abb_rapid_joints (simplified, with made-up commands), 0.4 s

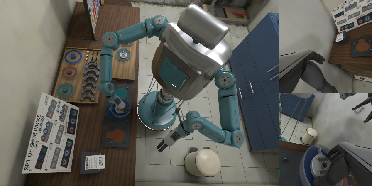R joints 78 33 -101 78 118 -49 -68, 465 -107 83, -1 0 -100, -11 99 0, 46, tips 15 7 124, 15 91 126, 6 45 63. L joints 49 53 -35 129 47 -97 51, 446 251 270, 0 0 -100, -100 0 0, 96, tips 15 12 123, 21 -106 124, 4 -106 125. Torso joints 410. Base. Camera 711 196 1176, -35 -25 -90, -72 68 9
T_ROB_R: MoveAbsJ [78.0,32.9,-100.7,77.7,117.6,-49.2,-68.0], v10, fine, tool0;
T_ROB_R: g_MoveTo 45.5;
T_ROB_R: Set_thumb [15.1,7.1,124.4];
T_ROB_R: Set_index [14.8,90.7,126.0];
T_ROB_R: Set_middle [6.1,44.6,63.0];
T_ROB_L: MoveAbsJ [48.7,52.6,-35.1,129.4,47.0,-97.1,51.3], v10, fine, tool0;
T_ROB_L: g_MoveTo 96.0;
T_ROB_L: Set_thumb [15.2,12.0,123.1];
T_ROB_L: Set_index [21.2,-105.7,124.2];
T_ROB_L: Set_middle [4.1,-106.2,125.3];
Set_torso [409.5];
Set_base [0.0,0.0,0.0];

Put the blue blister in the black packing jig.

T_ROB_R: MoveAbsJ [77.5,29.1,-99.7,72.5,118.2,-50.0,-69.3], v60, fine, tool0;
T_ROB_R: g_MoveTo 30.7;
T_ROB_R: Set_thumb [15.7,15.4,124.0];
T_ROB_R: Set_index [15.1,82.7,126.6];
T_ROB_R: Set_middle [6.1,44.7,62.9];
T_ROB_L: MoveAbsJ [48.6,52.7,-35.1,129.3,47.0,-97.0,51.2], v10, fine, tool0;
Set_base [-0.1,-0.2,0.0];
